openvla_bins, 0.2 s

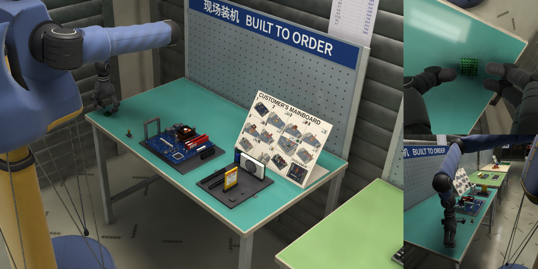R -508 -131 2571, -2 84 54, -87 -28 40, 45, tips 0 -35 159, 15 33 160, -15 33 160. Base. Camera 1309, 1 -84 -54

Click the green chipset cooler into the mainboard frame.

129 138 135 128 128 128 75 128 128 128 128 128 128 128 128 128 128 128 128
